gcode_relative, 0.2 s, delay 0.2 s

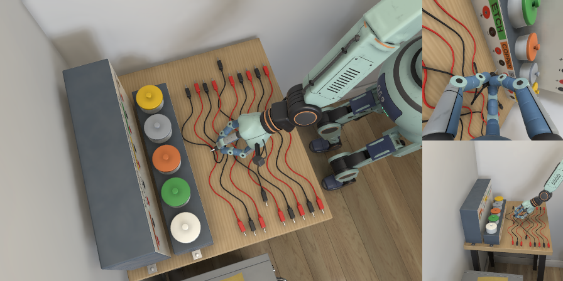R 589 78 85, 74 -2 -67, 45 -73 52, 2, tips 0 -13 145, 1 1 140, -11 7 145. Camera 668 385 1026, -6 -33 -94, -97 22 -2

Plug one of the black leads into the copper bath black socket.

G91 G1 X16.7 Y-1.2 Z-14.6 A-0.4 B-0.1 C-1.0 S0.6
M100 (thumb) 0.0 -1.8 1.0
M100 (index) 2.7 0.6 1.8
M100 (middle) -3.5 0.0 1.9
